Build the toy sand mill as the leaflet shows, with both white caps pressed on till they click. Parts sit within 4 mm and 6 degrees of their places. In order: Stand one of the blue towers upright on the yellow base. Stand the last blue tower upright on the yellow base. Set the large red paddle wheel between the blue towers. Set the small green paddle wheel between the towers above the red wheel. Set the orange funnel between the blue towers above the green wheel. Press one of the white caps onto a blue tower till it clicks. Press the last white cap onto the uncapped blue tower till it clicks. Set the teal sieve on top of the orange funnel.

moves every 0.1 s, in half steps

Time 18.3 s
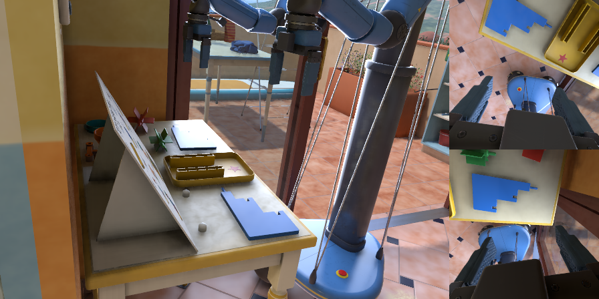C522 R481557567500600500441500581094e551518602 L544546462500600500441500580094e608510504

hold
B501501500
B503503498
L500500500 B506507497
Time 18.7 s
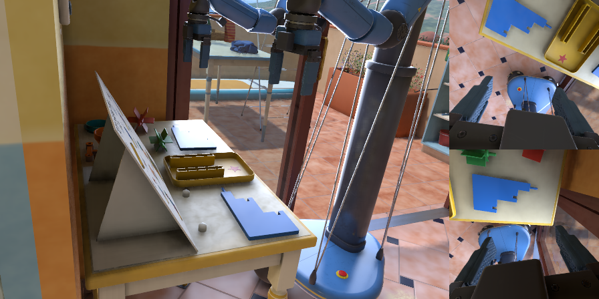C522 R481557567500600500441500581094e551518601 L543546462500600500441500581094e608510503

B510511495
B513514494
B516517493
B519520491
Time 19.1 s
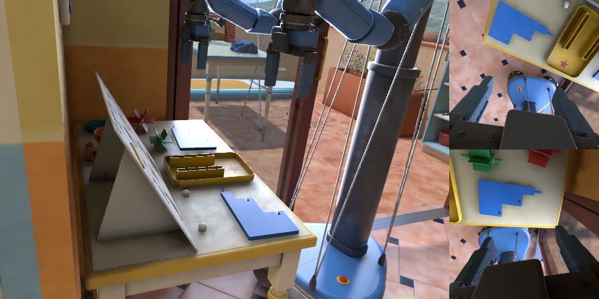C522 R480557562500600500442500582094e550518594 L540546455500600500442500582094e605510496

B521523489
B523525488
B526527488
B528529487
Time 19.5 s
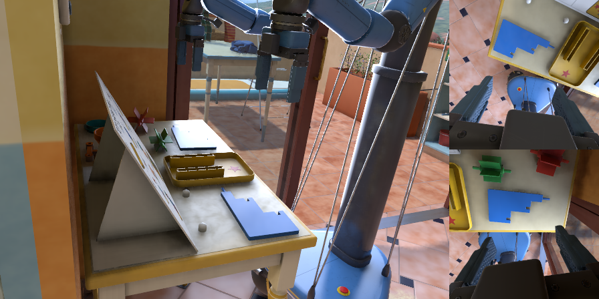C522 R477557553500600500445500584094e548518583 L534546444500600500445500584094e600510482

B530532486
R500500497 B531533485
B532534484
B533534484
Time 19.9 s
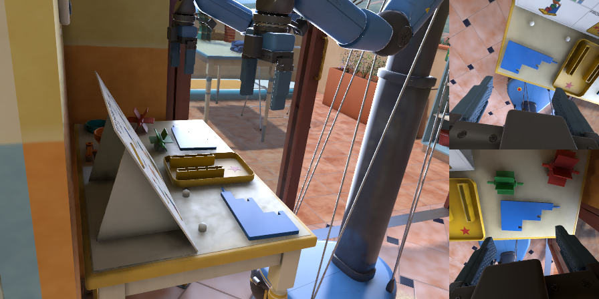C522 R472557538500600500450500586094e546518567 L523546427500600500450500586094e593510464

B533535484
B533535484
B533535484
B533534485
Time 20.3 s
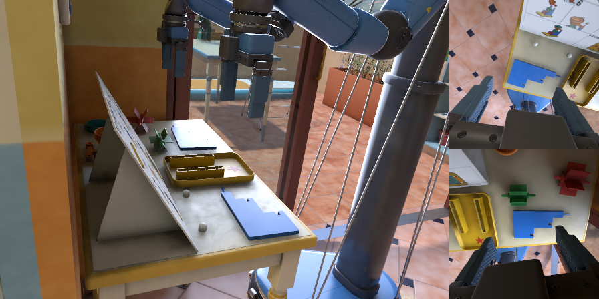C522 R467557526500600500454500589094e542518550 L512546412500600500454500589094e583510445

B532534485
B530533485
B529531486
B528529487
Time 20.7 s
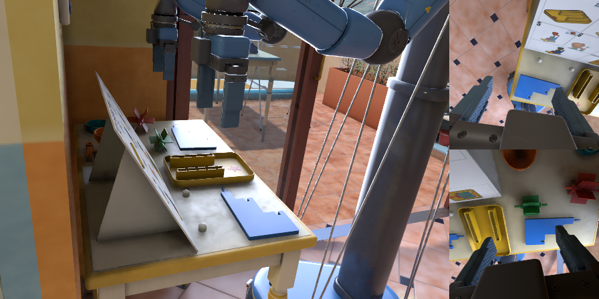C522 R463557515500600500458500591094e537518535 L503546399500600500458500591094e574510428

B525527488
B523524488
B521522490
B518519492
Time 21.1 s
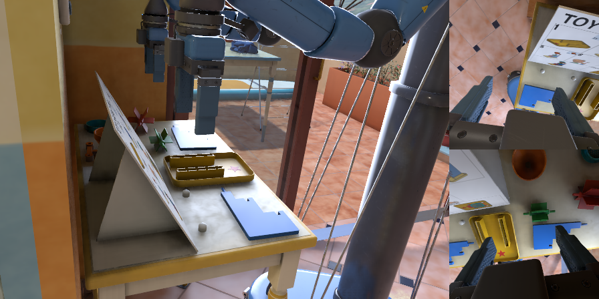C522 R457557505500600500461500592094e533518523 L494546388500600500461500592094e567510415

B514516493
B512513494
B509510495
B506506497
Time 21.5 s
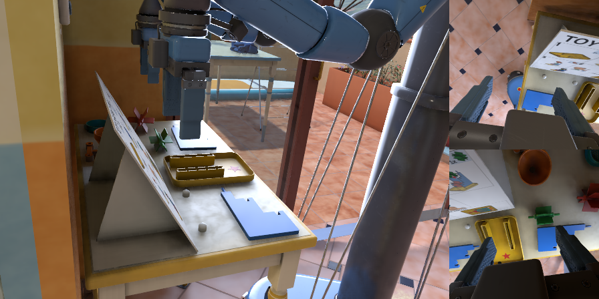C522 R455557501500600500463500593094e531518517 L490546384500600500463500593094e562510409

hold
hold
hold
hold
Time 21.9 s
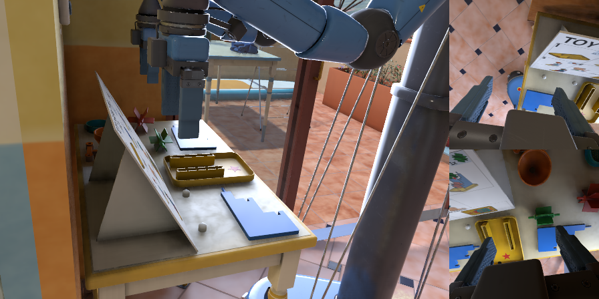C522 R455557501500600500463500593094e531518517 L489546384500600500463500593094e562510408

hold
hold
R500508510500498500500
R501520527498494499500
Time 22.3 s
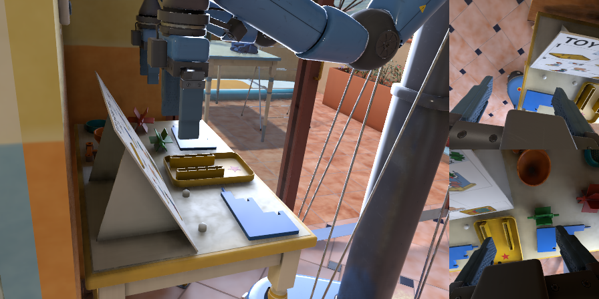C522 R455557502500600500462500593094e531518517 L489546383500600500463500593094e562510408

R511530540496484499500
R519536549493474499500
R523536550490468500500
R523534548488466498495
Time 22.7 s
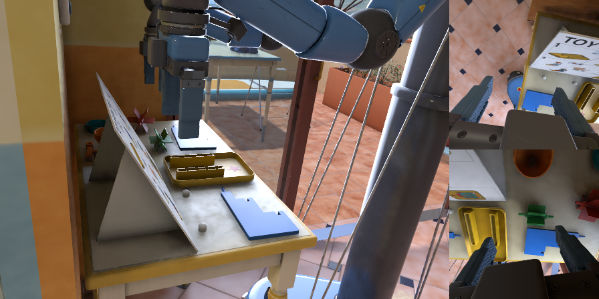C522 R459566513502600494444506582094e536521522 L489546384500600500463500593094e562510408

R521532543490466500500
R520530542490466500500
R520528542489466501500
R520528542490466502500
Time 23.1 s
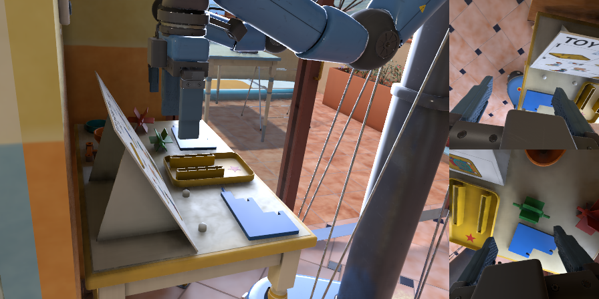C522 R463572521504599487426512566089e540523527 L489546384500600500463500593094e562510408

R519526539490466502500
R518526538489466504500
R518526538489466504500
R518524535489466504500
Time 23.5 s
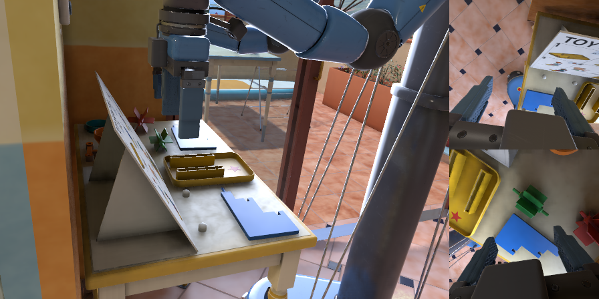C522 R468579531506598479410515540089e543524531 L489546384500600500463500593094e562510408

R518524535488466505500
R518526535488466505500
R516526534488466505500
R514524533489468507500
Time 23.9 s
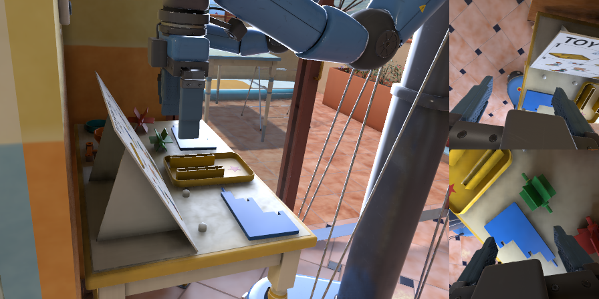C522 R471584538509596472402514517089e544524534 L489546384500600500463500593094e562510408

R516526531488468508500
R517528530488468508500
R515528528488468508500
R515530526487468510500
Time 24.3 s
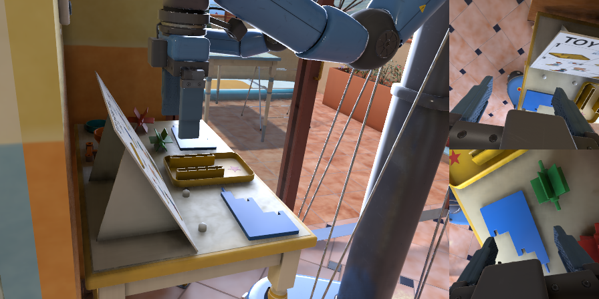C522 R475591545511593464401507488089e543523538 L489546384500600500463500593094e562510408

R515536520487470510500
R513536516488474508500
R508528509493484505500
R506520502499492502500
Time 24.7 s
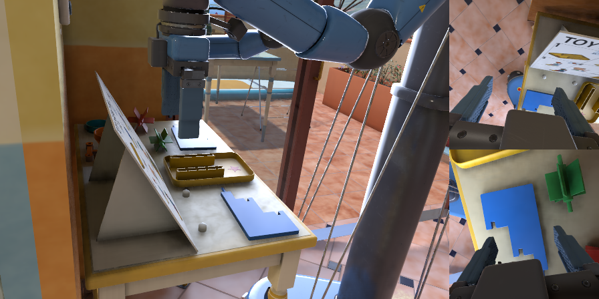C522 R478598548512590459404500472089e541522541 L489546384500600500463500593094e562510408

R503510500
hold
R500500500
hold
hold
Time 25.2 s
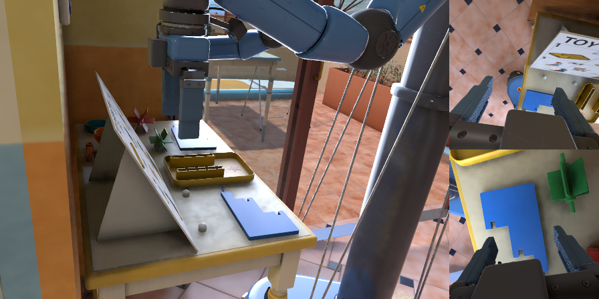C522 R478599548513591460404500471089e540522541 L489546384500600500463500593094e562510408

R500510500e501512498 L500510500e500510500
R500524500e501526498 L500524500e500526500
R500534500e501536498 L500534500e500536500
R498532499e501534498 L500532500e500534500
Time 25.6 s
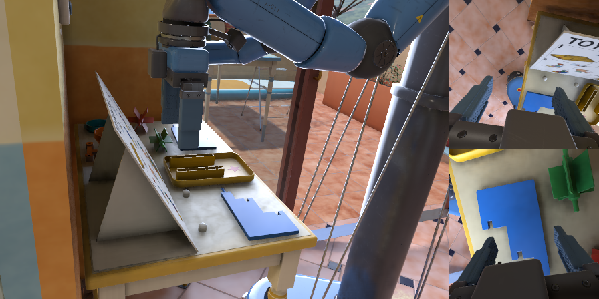C522 R478604548513591460404500471089e540526541 L489551384500600500463500593094e562515408

R500520500e501522498 L500520500e500522500
hold
hold
hold
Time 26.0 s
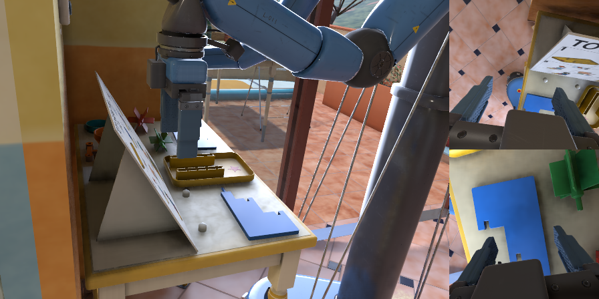C522 R478606548513591460404500471089e540529541 L489553384500600500463500593094e562518408

R500500500
hold
R500504497
R503510497
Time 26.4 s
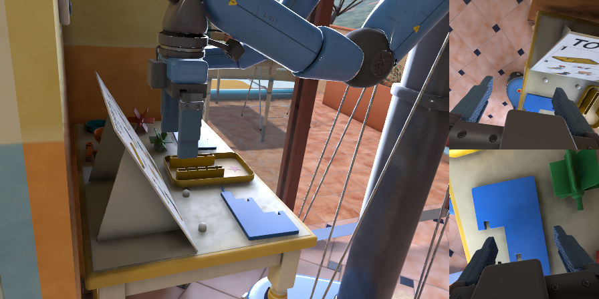C522 R478607548513591460404500471089e540529541 L489553384500600500463500593094e562518408

R504520495
R504528493
R504528493
R502522494
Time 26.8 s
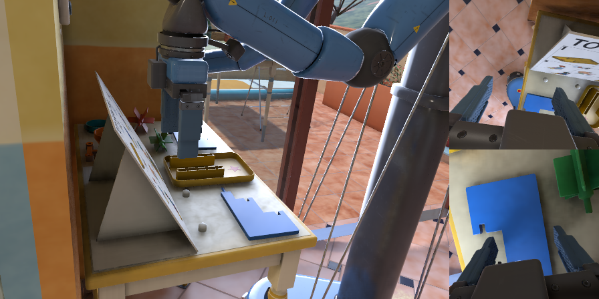C522 R478612546513591460404500471089e539529541 L489553384500600500463500593094e562518408

R503514497
hold
hold
R500500500500500500473
hold
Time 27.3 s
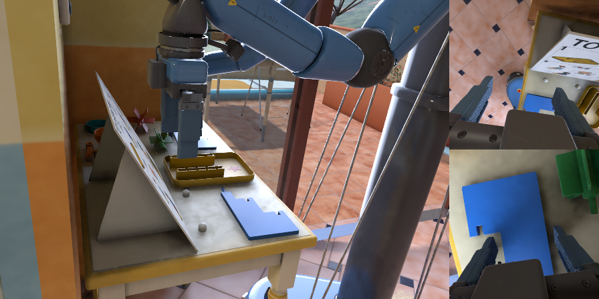C522 R479614546513591460404501471089e538528541 L489553384500600500463500593094e562518408

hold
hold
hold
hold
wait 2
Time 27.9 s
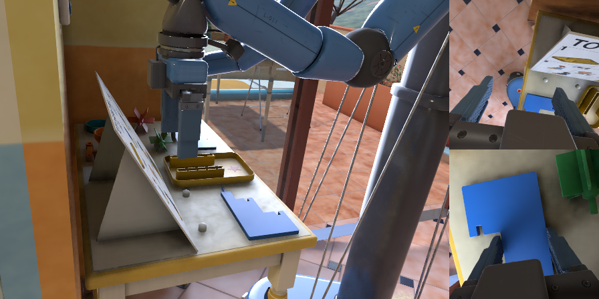C522 R478614546513591460404501471069e538528541 L489553384500600500463500593094e562518408

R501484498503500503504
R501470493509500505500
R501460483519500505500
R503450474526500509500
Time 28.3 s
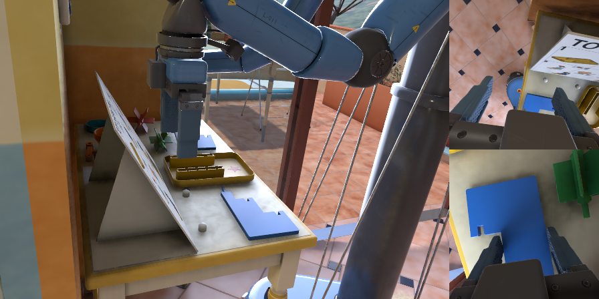C522 R478609544510594467404500471070e545532537 L489553384500600500463500593094e562518408

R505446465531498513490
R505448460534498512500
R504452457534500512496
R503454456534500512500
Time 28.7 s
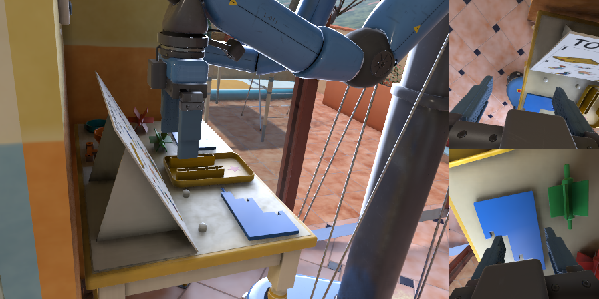C522 R479598537502599489405499470063e558536529 L489553384500600500463500593094e562518408

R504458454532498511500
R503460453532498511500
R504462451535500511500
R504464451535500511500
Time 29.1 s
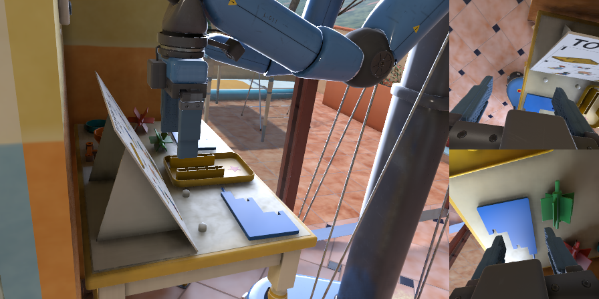C522 R480589527493599515405498469062e564537525 L489553384500600500463500593094e562518408

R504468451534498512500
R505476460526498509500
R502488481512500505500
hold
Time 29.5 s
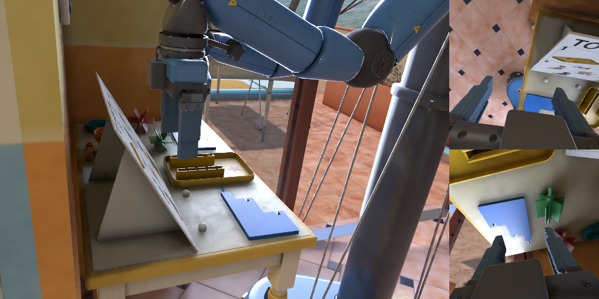C522 R481583517485592537405498468062e564537522 L489554383500600500463500593094e562518408

hold
R500508513496500499500 L509512505499500502500
R497516526493500496500 L519528508499500504500
R494524539484500494500 L528548513496500515500
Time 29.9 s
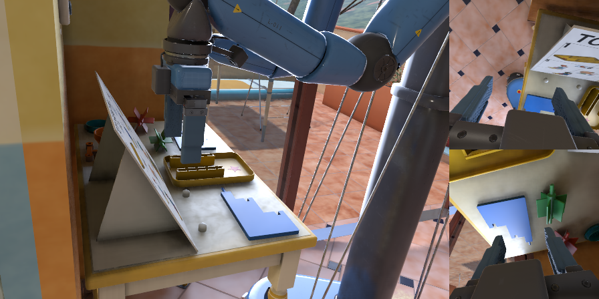C522 R480584519486593535405498469062e565537523 L491556384499600500463500593094e565520409

R492528548474500491527 L537564518492500525495
R495528553468500489500 L542570519490500531500
R495524550466500488500 L537566518490500534500
R495524547466500488500 L534564518490500534500
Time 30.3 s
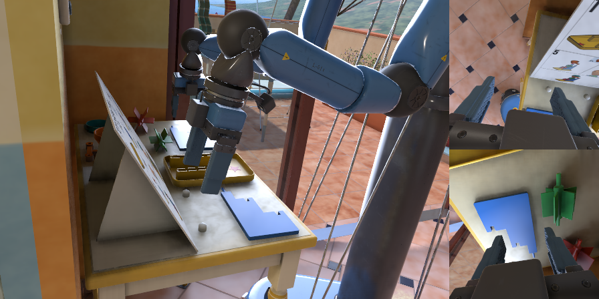C522 R479591531495599512405498469063e562537526 L499571388477597493463498593089e587532417

R493522543468500489500 L534562515489500535500
R494522542466500488500 L533560514489500535500
R495522540466500488500 L533558514489500535500
R495524537468500489500 L536560516489500535500
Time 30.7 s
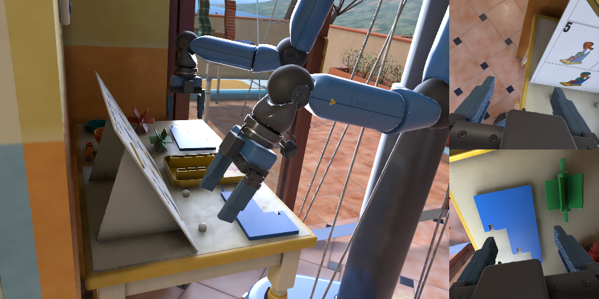C522 R477596541504599485405499469089e553535531 L507585391452587486464495593089e611537424

R496528533468500489500 L539564519489500535500
R498534527469500487500 L542568519489500532500
R500538518473500488500 L542566519491500526500
R499530507484500494500 L534554515494500516500
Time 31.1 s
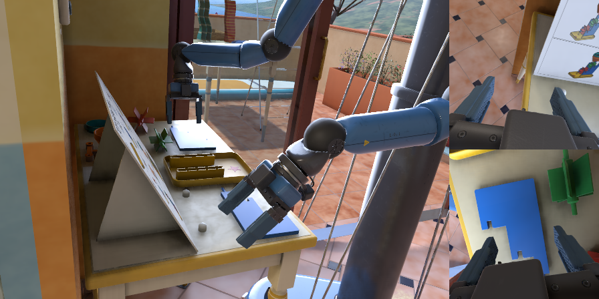C522 R477604547512592462405500469089e541530540 L516599396434572480465494594089e629536430

R500520500 L524536509
R501510498500500500500 L510518503
hold
R500500500
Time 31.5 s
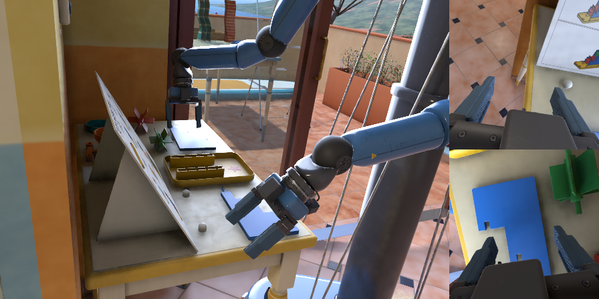C522 R477606547513591460405500469089e540529541 L519604397432570479465494594089e631536431

L502500501
hold
R501508498
R503516497
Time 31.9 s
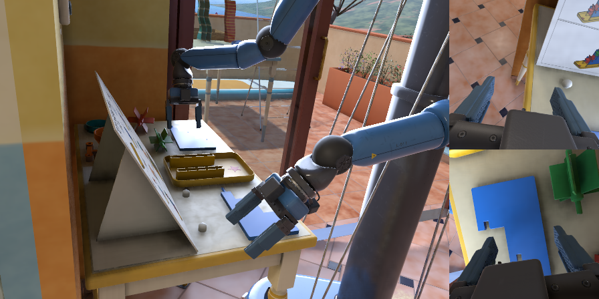C522 R477607547513591460405500469089e540529541 L519604397432570479465494594089e631536431

R504524495
R502530494
R502526494
R501518496
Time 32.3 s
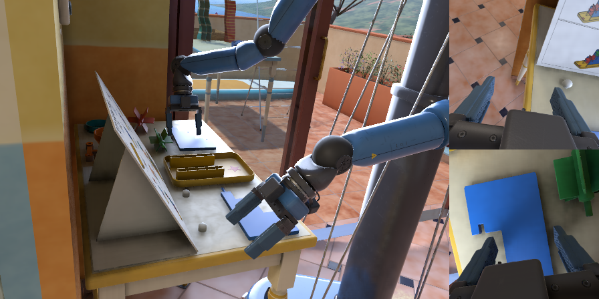C522 R478613545513591460405500469089e538528541 L519604397432570479465494594089e631536431

R501510498
R501502498
hold
R500498500500500500469
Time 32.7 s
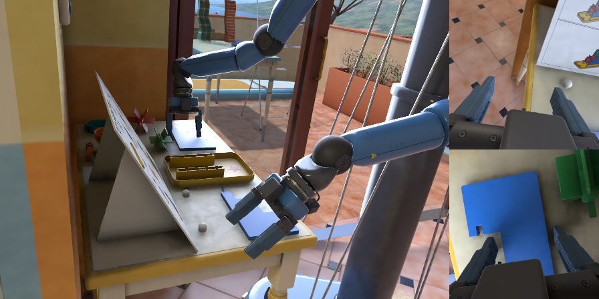C522 R478615545513591460405500469089e538528541 L519604397432570479465494594089e631536431

hold
hold
hold
hold
hold
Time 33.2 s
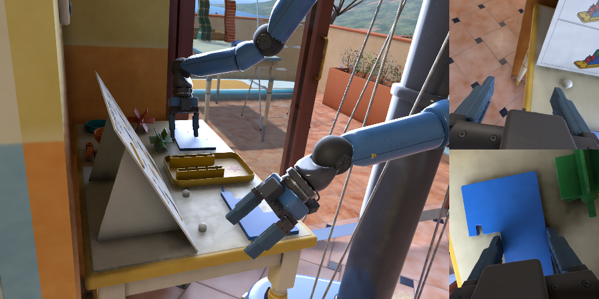C522 R478614545513591460405500469069e538528541 L519604397432570479465494594089e631536431

hold
hold
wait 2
R500486497504500501500
R501470493510500503500
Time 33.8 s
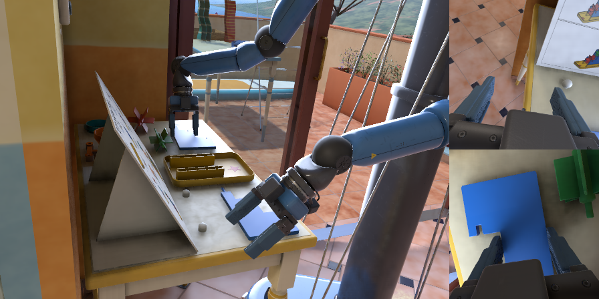C522 R478612545512592462405500469069e539529540 L519604397432570479465494594089e631536431

R503458484518500507500
R503450474525500510500
R505446465531498510500
R506446461532498511500
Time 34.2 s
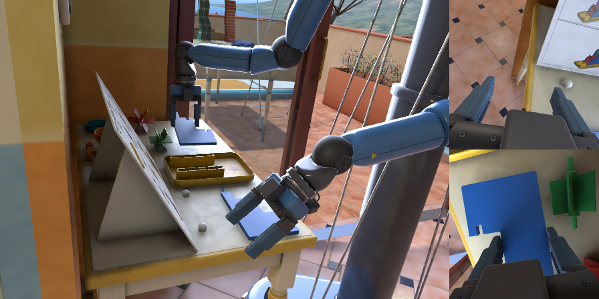C522 R478603540506598479405499469069e551534532 L519604397432570479465494594089e631536431

R505450460534500512500
R503454456534500512500
R504456454534500512500
R504460454534500512500
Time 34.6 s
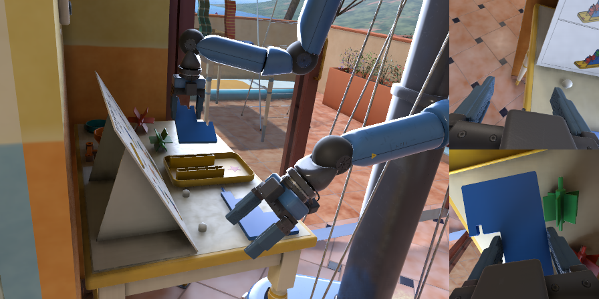C522 R479591529496600509405499469069e561536526 L519604397432570479465494594089e631536431

R505462453532498511500
R505464453532498511500
R505468453534500512500
R505470453534500512500
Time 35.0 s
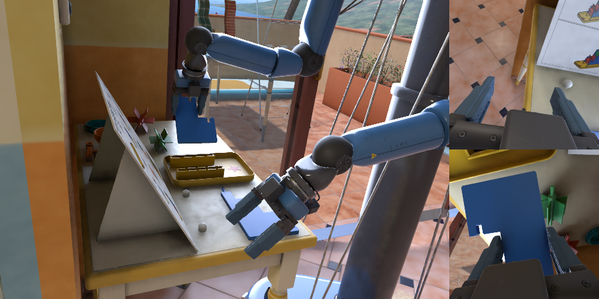C522 R480583519486593534405498468069e564537523 L519604397432570479465494594089e631536431

R504472451535500511500
R507476451534500510500
R507478451532498511500
R505480453534498512500
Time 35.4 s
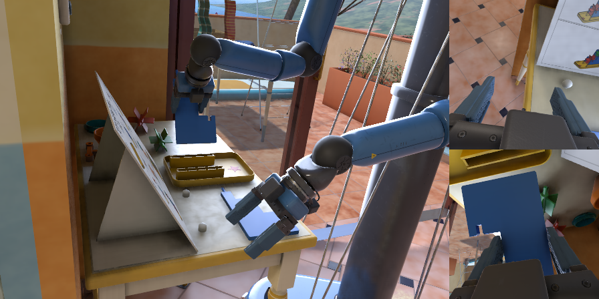C522 R482578508478579557406499466069e562536518 L519604397432570479465494594089e631536431

R505484453535500511500
R505488453534500510500
R505494453532500511500
R506500455532500511500
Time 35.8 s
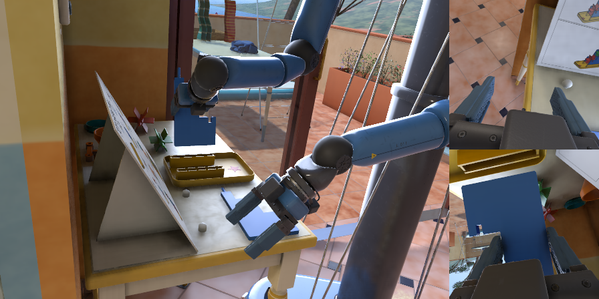C522 R483576497472559576406499466069e557534509 L519604397432570479465494594089e631536431

R505508460532500511500
R504514467528500510500
R502516478516500506500
R502516491507500501500
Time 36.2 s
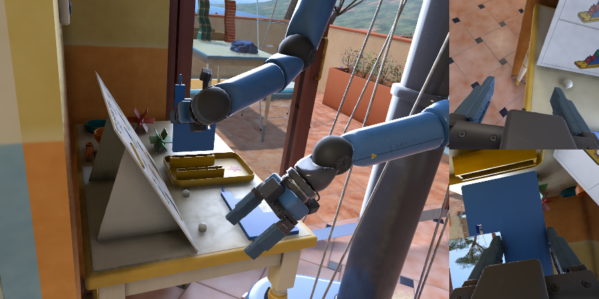C522 R483579491469543585406500466069e552530499 L519604397432570479465494594089e631536431

R501510498
hold
hold
R500500500
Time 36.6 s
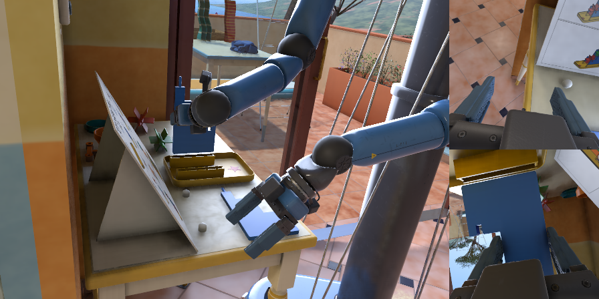C522 R483580491470543585406500466069e551530498 L519604397432570479465494594089e631536431

R500504500
R500508500502498501500
R500510500
R502510501
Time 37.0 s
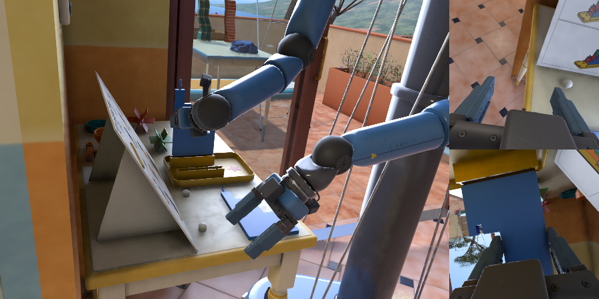C522 R483582491469542585406500465069e551530498 L519604397432570479465494594089e631536431

R500510503
R500508500
R500508500
R500510500
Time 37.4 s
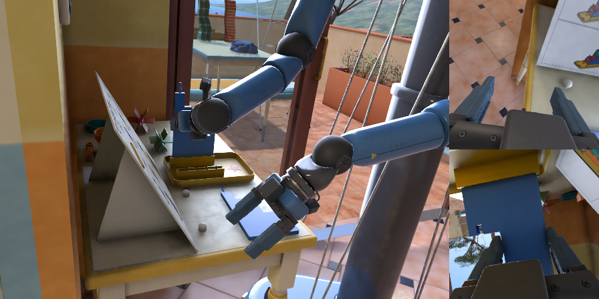C522 R483584491469542585406500465069e550529497 L519604397432570479465494594089e631536431

R500510500
R500510500
R500510500
R500510500
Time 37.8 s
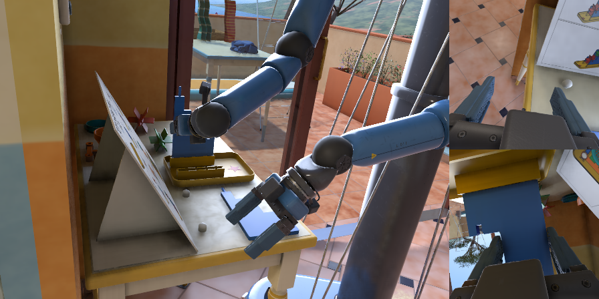C522 R483587491469542585406500465069e549528496 L519604397432570479465494594089e631536431

R501508498
R501508498
R500510500
R500510500
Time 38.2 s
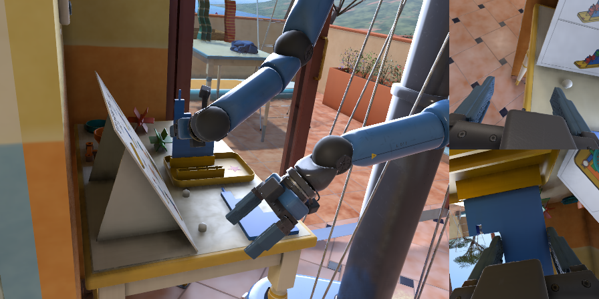C522 R483589491469542585406500465069e548528495 L519604397432570479465494594089e631536431

R500508500
R500508500
R500506500
hold
